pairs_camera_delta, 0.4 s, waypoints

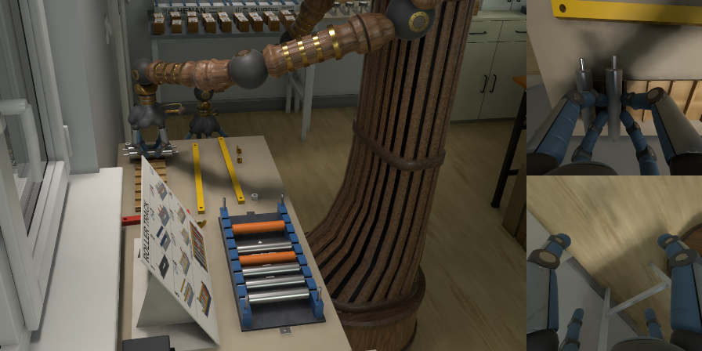R -253 -104 2482, -3 86 51, 35 49 -80, 195, tips 0 -110 179, 109 0 179, 0 109 179, -109 0 179. L -382 -85 1929, -3 86 51, 83 31 -47, 34, tips 0 27 178, 25 -3 177, 2 -26 177, -25 2 177. Base. Camera 1753, 3 -86 -51

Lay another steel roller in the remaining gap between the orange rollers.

R: position x=+0 y=+0 z=-1 index index_x=+0 index_y=+0 index_z=+0 middle middle_x=+0 middle_y=+0 middle_z=+0 ring ring_x=+0 ring_y=+0 ring_z=+0 | L: position x=+51 y=+7 z=-67 rotation rx=+0.1 ry=+0.1 rz=-0.1 grip=-15 thumb thumb_x=+0 thumb_y=-11 thumb_z=-6 index index_x=-12 index_y=+12 index_z=-6 middle middle_x=-9 middle_y=+12 middle_z=-5 ring ring_x=+12 ring_y=-9 ring_z=-5 | base forward=+0 left=+0 turn_left=+0.0
